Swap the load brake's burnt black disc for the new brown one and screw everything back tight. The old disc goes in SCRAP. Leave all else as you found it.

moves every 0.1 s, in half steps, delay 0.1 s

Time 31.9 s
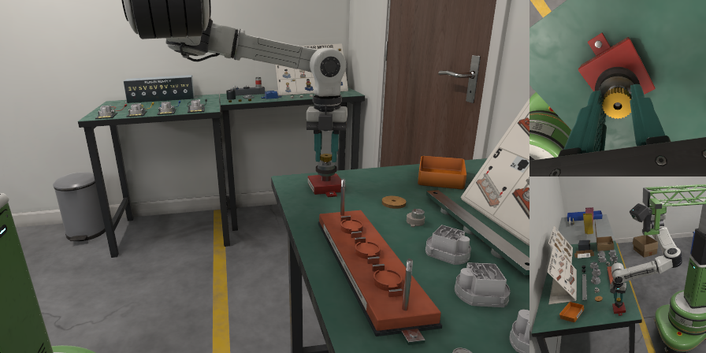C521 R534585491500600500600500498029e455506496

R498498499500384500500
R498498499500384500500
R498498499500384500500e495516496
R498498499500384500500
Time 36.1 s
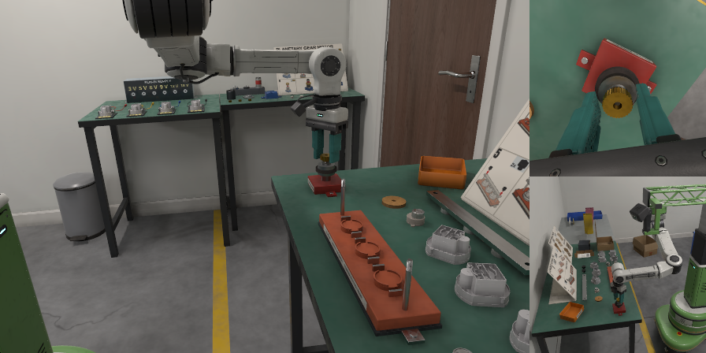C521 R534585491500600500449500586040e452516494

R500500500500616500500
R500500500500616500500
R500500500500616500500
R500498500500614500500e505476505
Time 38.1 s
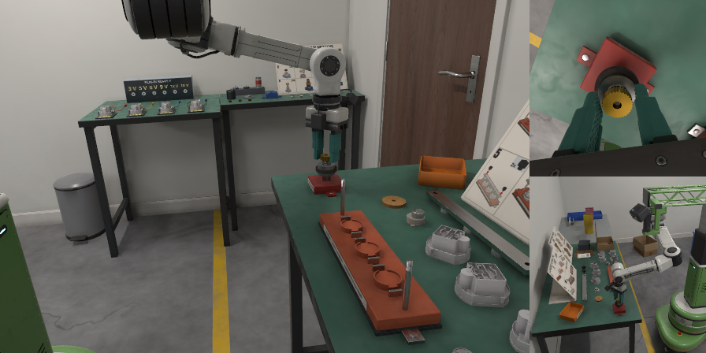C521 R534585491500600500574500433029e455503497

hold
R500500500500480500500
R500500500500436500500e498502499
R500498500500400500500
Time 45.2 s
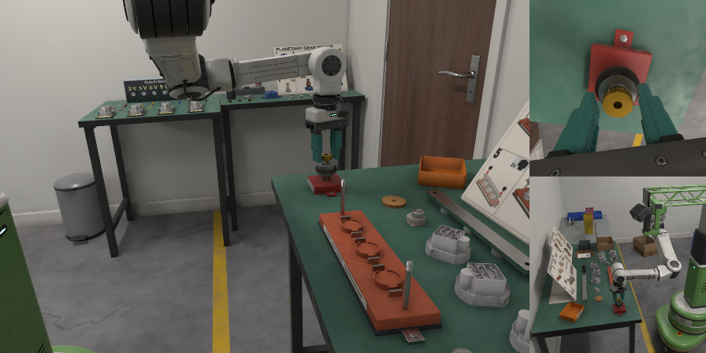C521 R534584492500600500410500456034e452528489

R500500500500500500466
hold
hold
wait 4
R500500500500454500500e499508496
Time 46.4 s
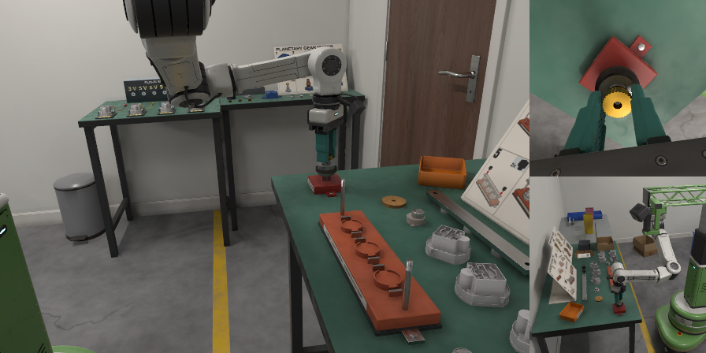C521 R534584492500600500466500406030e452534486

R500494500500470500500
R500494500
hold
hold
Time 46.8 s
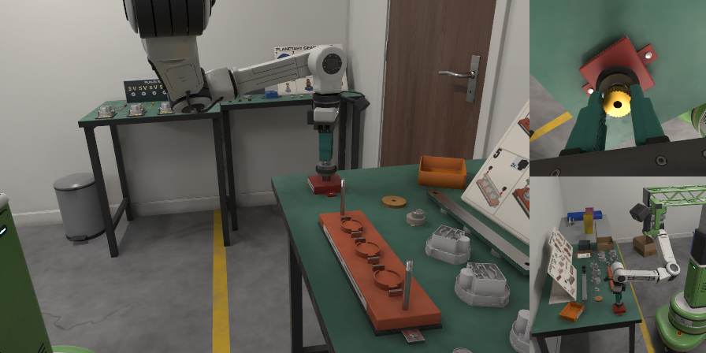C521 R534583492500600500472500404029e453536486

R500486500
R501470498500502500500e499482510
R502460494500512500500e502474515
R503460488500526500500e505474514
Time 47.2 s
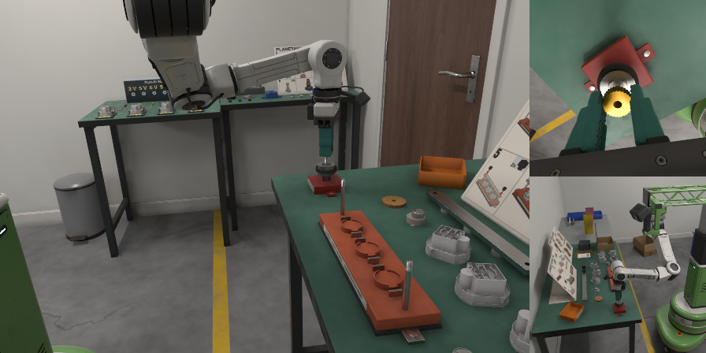C521 R535578491500600500469500405029e453533487

R510480480500550500500e508482510
R514506471500572500500e510486509
R516524463500588500500e514488508
R518528457498598499500e517488507
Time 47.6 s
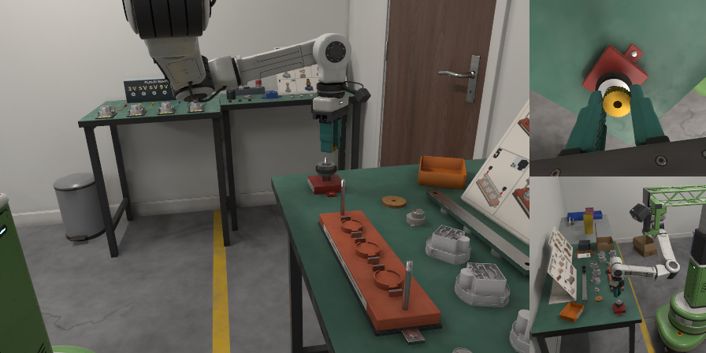C521 R537578486500600501428500430029e455529489

R518530455498602499500e519488505
R518530457500604500500e523488506
R518530457500604500500e525488507
R518530457500604500500e528490505
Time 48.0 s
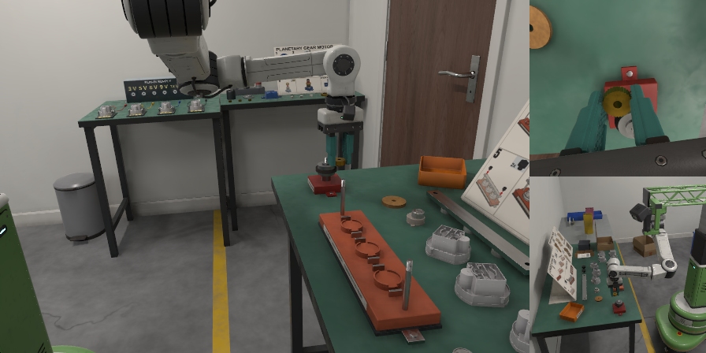C521 R541585477500600500400500498029e460527491

R518530457500602500500e532488505
R518532457500600500500e532490505
R517536461500592500500e531494502
R515540469500578500500e527500499
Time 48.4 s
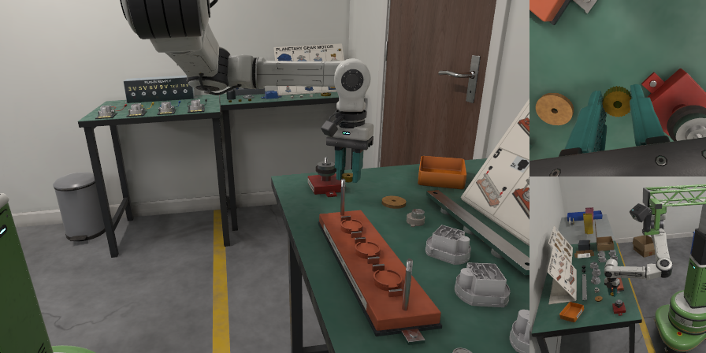C521 R546593467500600500428500570029e467525492

R510546480500550500500e518510495
R503548488500524500500e508518492
R499538496
R500526500500502500516
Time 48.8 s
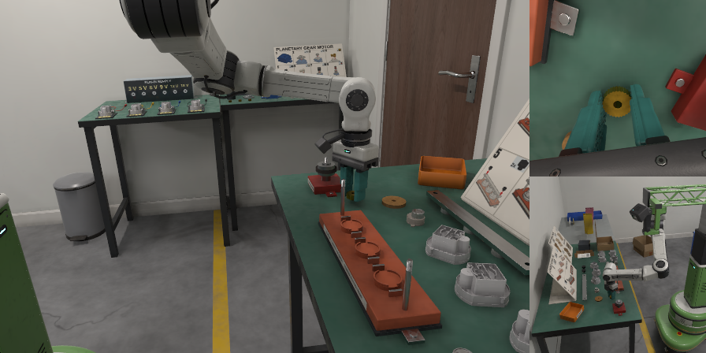C521 R546601465500600500441500581029e469527490

hold
R500502500
hold
R500502500
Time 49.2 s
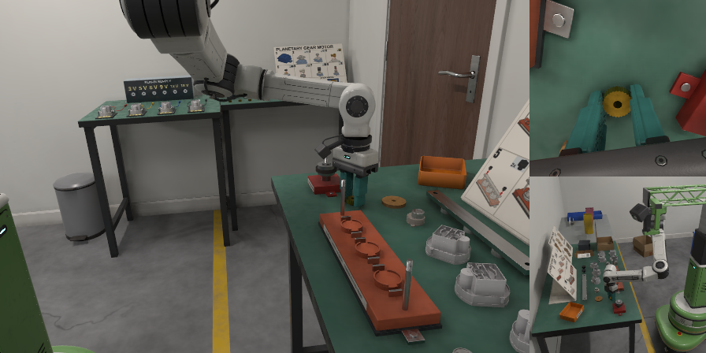C521 R547603465500600500441499581041e470528490

hold
hold
hold
R500486500
R500470500
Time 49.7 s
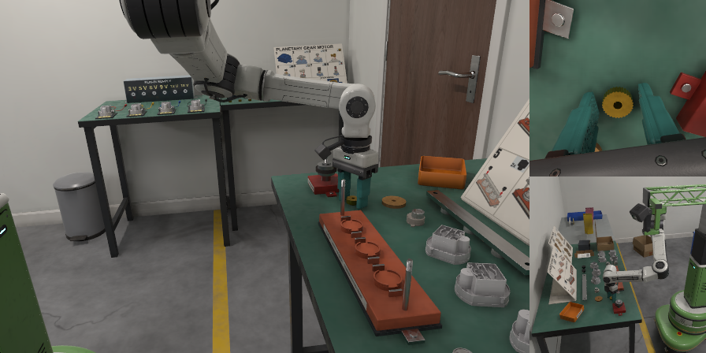C521 R546603465500600500441499581045e470528490

R499448502501506498500
R496434505501516498517
R494432515505540497500e490446520
R492442523509566496500e486440521
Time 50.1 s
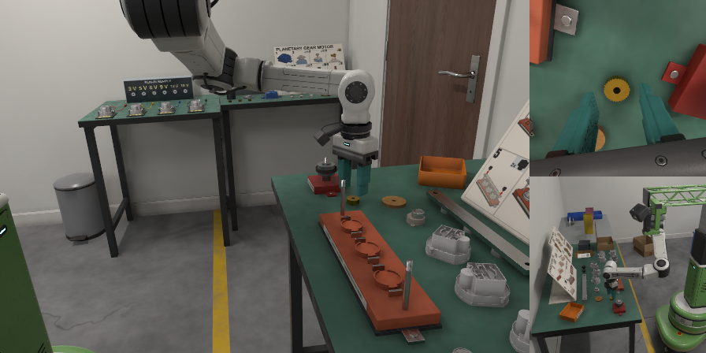C521 R546592466501600501448499586045e468520493

R490460528512584495500e483440518
R488476530514592495500e477446515
R487484532517596498500e478448513
R487486534518596501500e476450510
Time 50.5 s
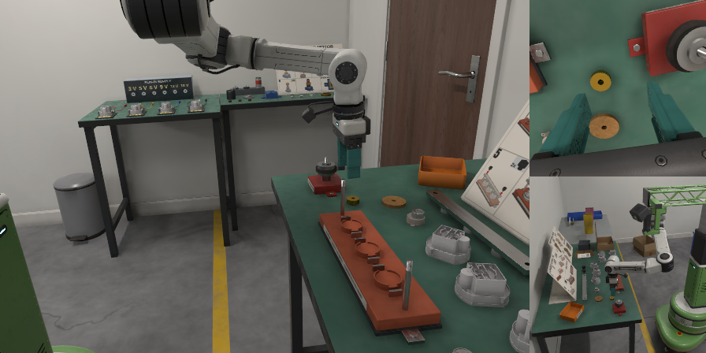C521 R544584472507599508507491599062e463509496

R487486532520596503500e479448509
R487486534522596504500e479446507
R487488532526596505500e482452503
R489486532527594507500e475472501
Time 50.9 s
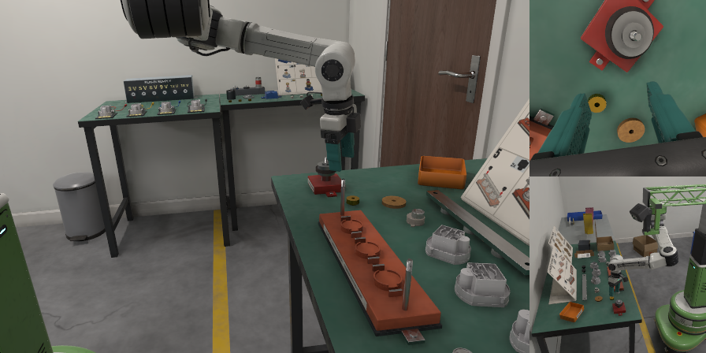C521 R541581479513598517569479569062e459498498

R487486532526594509500e471472500
R487486534528594512500e475462499
R487486534531592515500e473472501
R489488532531590515500
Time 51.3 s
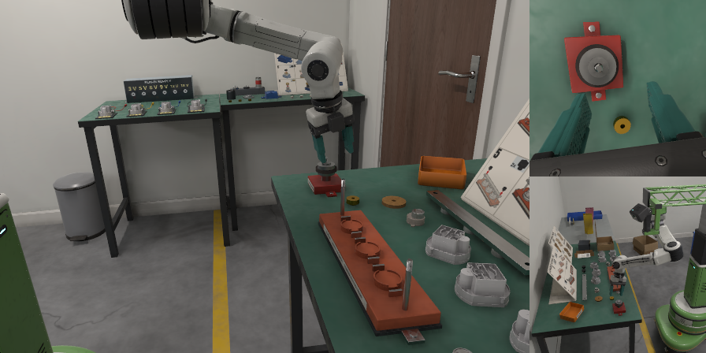C521 R538578487521594526598480496062e454492498

R490492530531586517500
R490494528531578517500e484476498
R490516520523558513500e488508499
R494536513514536508500e496524501
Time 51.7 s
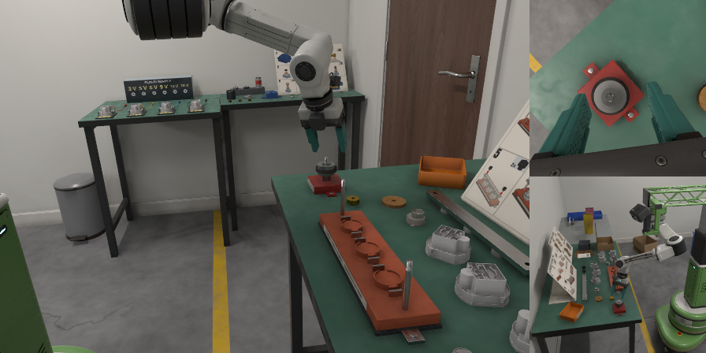C521 R536578492525591532584495446062e451488497

R498542506507516504500e506524502
R500538500
R498528499
R500522500500500500460
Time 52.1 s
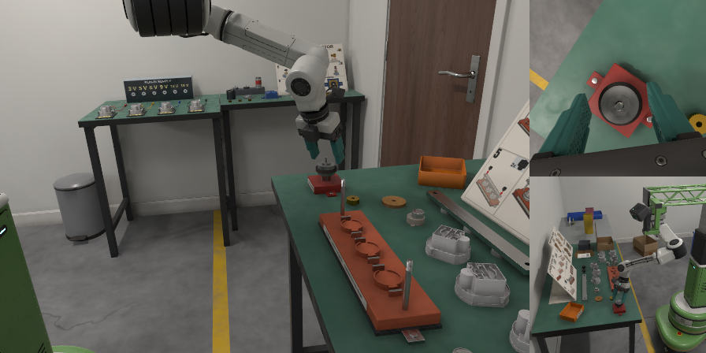C521 R536587493527591533578500437062e452492497

R500510500500500500460
R500502500500500500460
hold
R500500500500500500460
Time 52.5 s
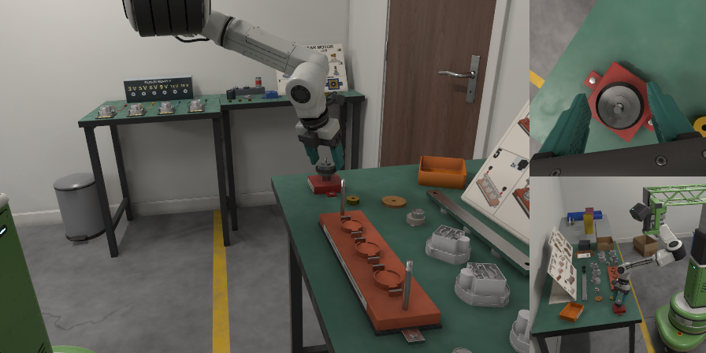C521 R536588493527591533578500437051e452493497

R499500498500500500460
R499500498500500500460
R500500500500500500490
R500500500500500500490
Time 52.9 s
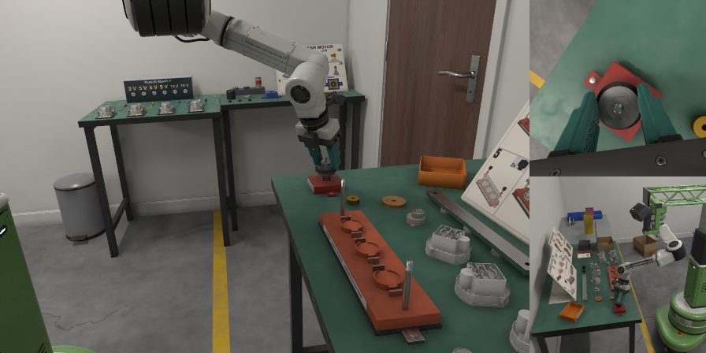C521 R536588493527591533578500437042e452493497

R500500500500500500490
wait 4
R500486500
R500472500
R500454500
R500446500
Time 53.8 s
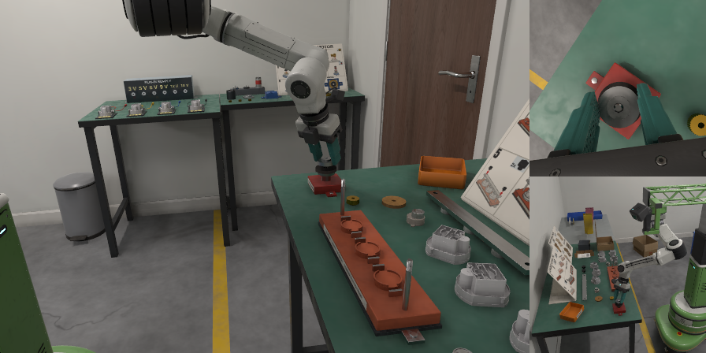C521 R536581493527591533578500437042e451489497

R508444500
R521454499500502500500
R541480501500506500500e516520502
R560508502500510500500e522570504
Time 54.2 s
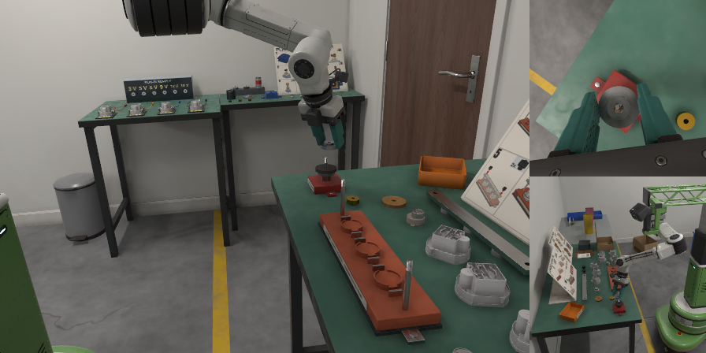C521 R542575493527591532576500435042e453486497

R578532503500512500500e543586503
R590544504500514500500
R599554502500516500500e578568494
R597556502501516498500e570576488
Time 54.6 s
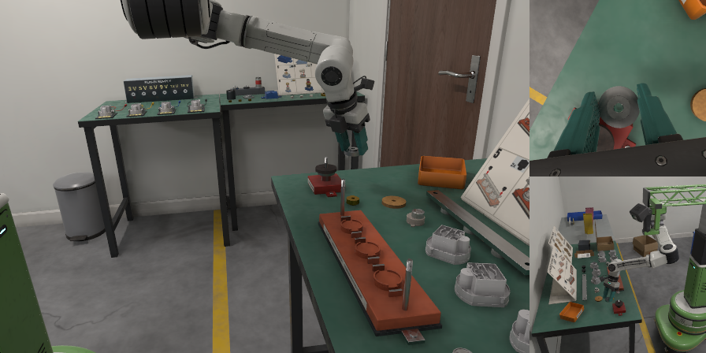C521 R561584494530591529568500427042e465501498

R582560502501512498500e564566484
R562564502501510498500e554552484
R535562501
R515552500
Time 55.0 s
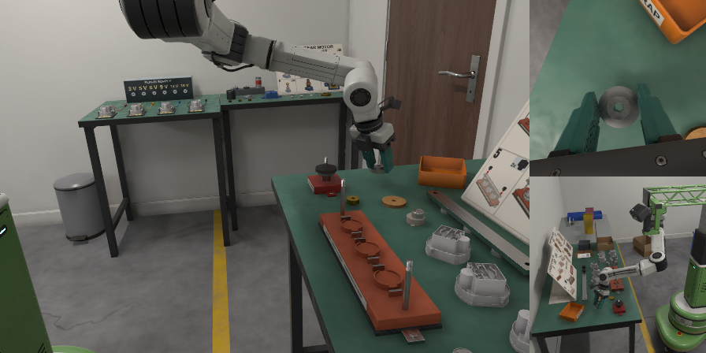C521 R572596495532591527564500423042e477513495

R504536499
R500526500500500500517
hold
hold
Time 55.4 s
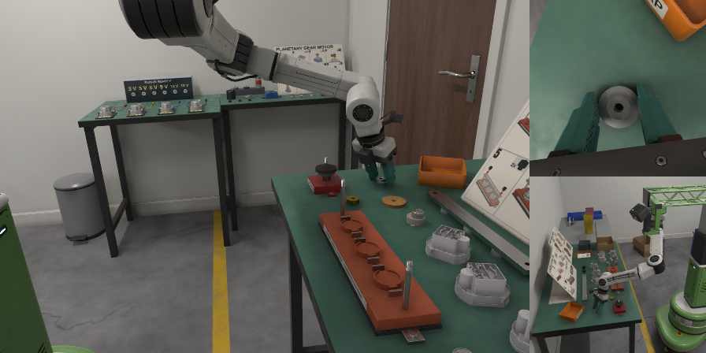C521 R572602495532591527564500423042e478517493

R500500500
hold
hold
hold
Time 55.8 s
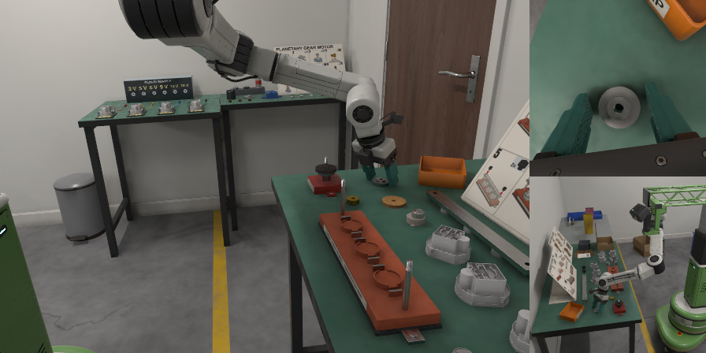C521 R572602495532591527564500423059e478517493

hold
R500486500
R498472499
R490452499
R478438498500496500514
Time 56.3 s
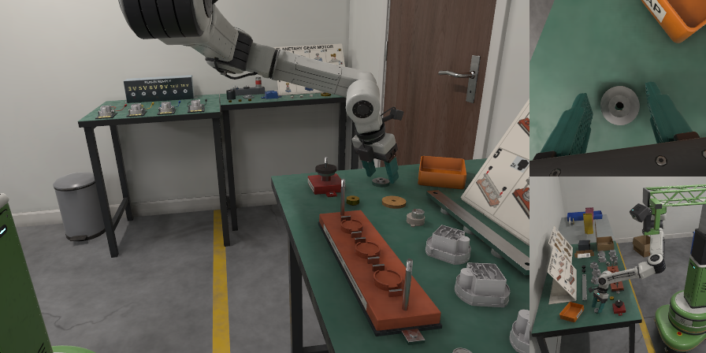C521 R572597495532591527564500423059e476514494

R454434500502492499500
R430442497502490499500
R412450497501486498500
R404454496500486500500
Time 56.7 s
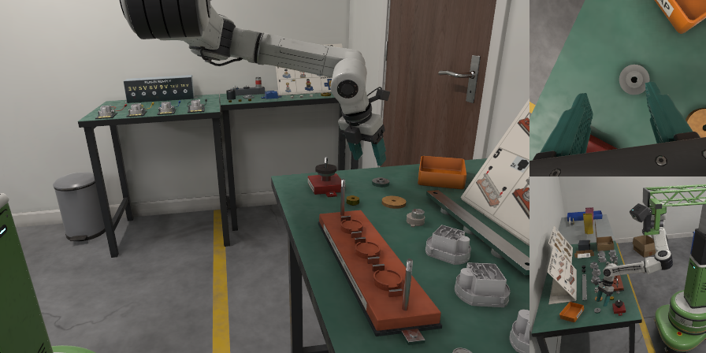C521 R558584494532590530570500428068e463506497

R404458496502486501500
R412464497502486499500
R428482497501488498500
R445504497500492500500
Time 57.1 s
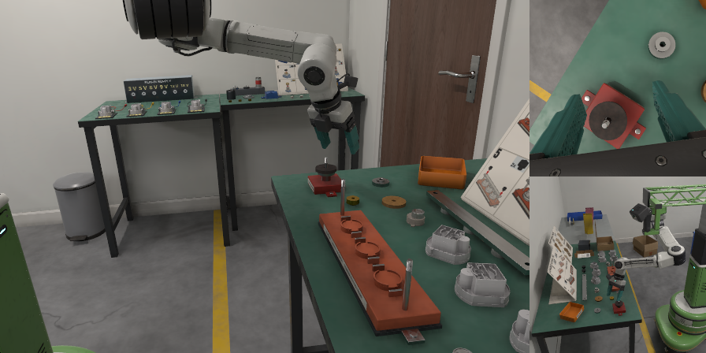C521 R540577493530589534576500435073e447501496

R468530497500494500500
R484550500
R494550498
R496538499
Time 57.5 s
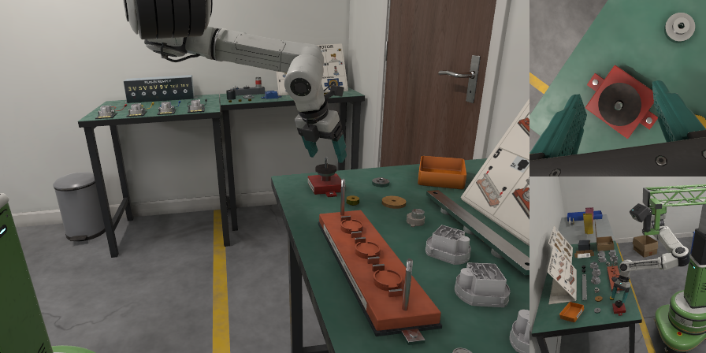C521 R535585493529589535578500437073e443506494

R500528500
R500522500
hold
hold
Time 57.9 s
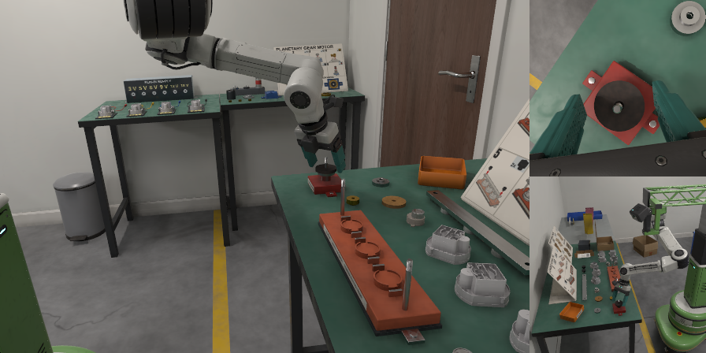C521 R535590493529589535578500437073e444509494

R500500500
R500500500500500500460
R500500500500500500460
R500500500500500500460
hold
R500498500500500500460
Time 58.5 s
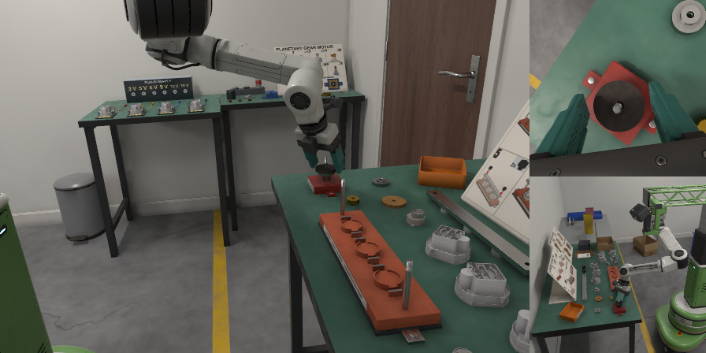C521 R535590493529589535578500437057e444509494

R500498500500500500460
R500498500500500500490
R501500498500500500490
R500500500500500500490
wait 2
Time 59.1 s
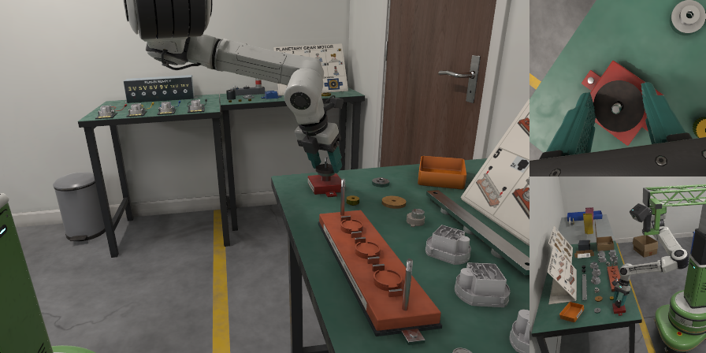C521 R535590493529589535578500437051e444509494

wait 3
R499484498
R499468498
R500452500
R500442500
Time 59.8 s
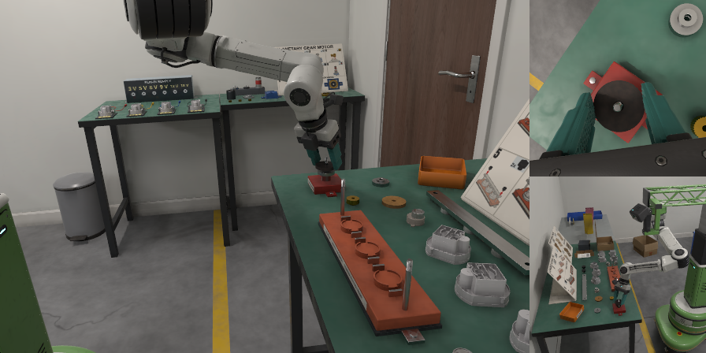C521 R535586493529589535578500437051e443505495

R504432501497494497500
R510430501493482494500
R522446502485460486500
R534466503476440475500
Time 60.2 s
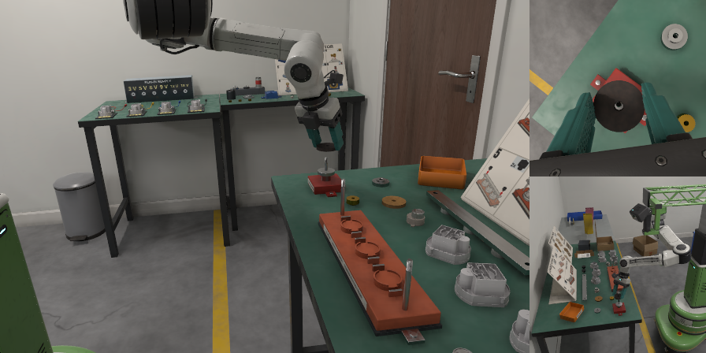C521 R538571493529590534586492449051e443500495

R545490504467422468500
R551504504464412465500
R555512503462408465500
R553512504461406467500
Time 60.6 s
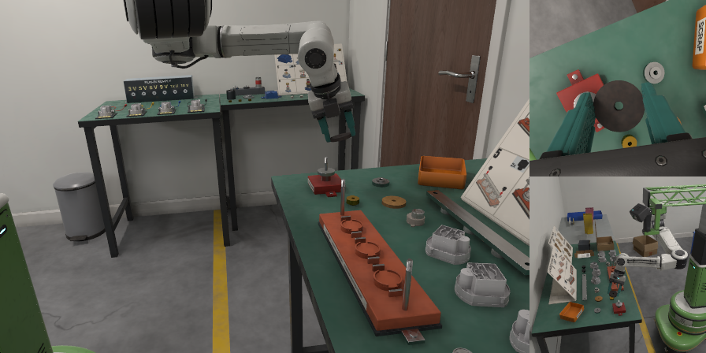C521 R547571494531590530594467503051e448516493

R553514502461406469500
R553514504461406469500
R553512504459406468500
R553512504458406470500
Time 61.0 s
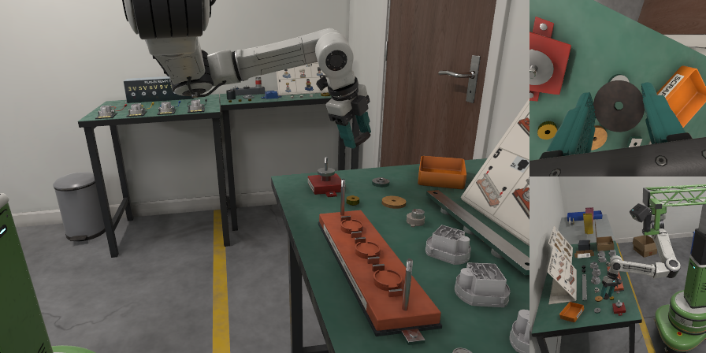C521 R558574495533591526559459569051e458533488

R553514502458406472500e550556470
R553512502457406474500
R551512504457406476500
R553512504457406476500
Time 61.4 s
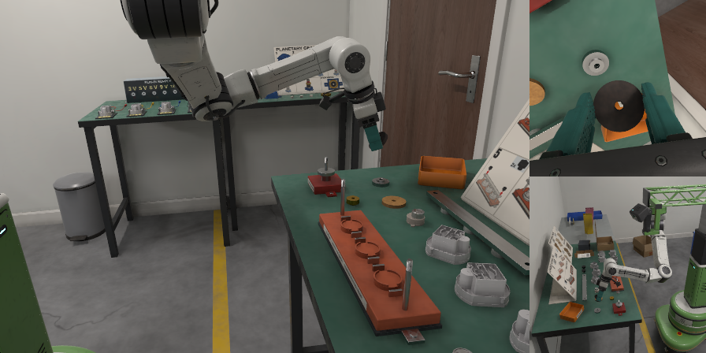C521 R570577496536591520483485597051e469544481

R553512502456406478500
R553512502456406478500e552526469
R553512502454404479500e551520473
R553512504454404479500e551518473
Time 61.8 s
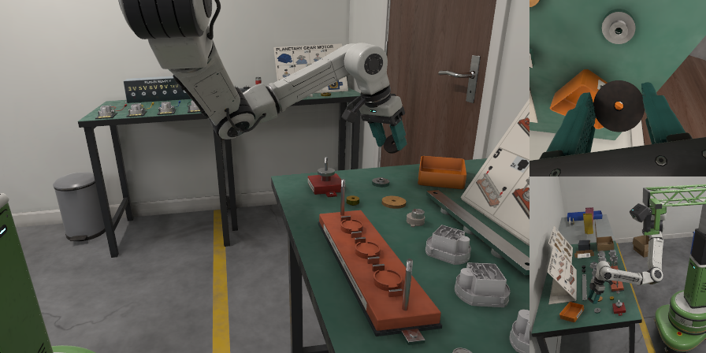C521 R580579497538591517431516570051e481550475

R553512504453406481500e551514473
R553510504453406483500e551508473
R551510504452406485500e551504474
R551512502452406485500e550502476
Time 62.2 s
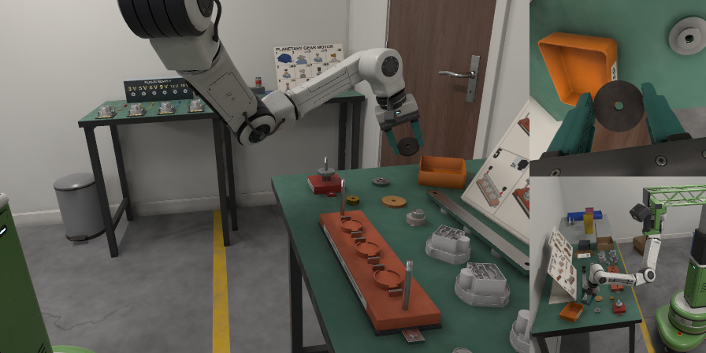C521 R593582498540591511409541492051e492552470

R553512504452406487500e549498478
R553512502452406487500e549492480
R553510504451406489500
R553510504449408490500
